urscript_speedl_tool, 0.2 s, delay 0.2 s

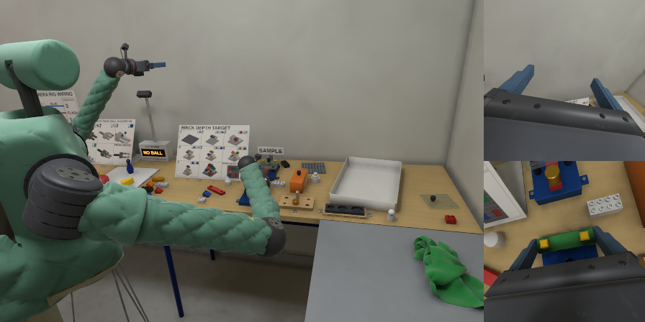R 15 725 1420, 19 76 63, 96 0 -29, 103. L -423 139 1581, 62 7 78, 78 2 -62, 110. Base. Camera 767, -3 39 92, 100 9 0

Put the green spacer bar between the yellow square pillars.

speedl(in_tool([0.002, 0.002, -0.004, 0.00, 0.00, 0.00]), a=5) # right
rq_move(0) # right
speedl(in_tool([0.000, 0.000, 0.000, 0.00, 0.00, 0.00]), a=5) # left
rq_move(0) # left
set_base([0.000, 0.000, 0.00])
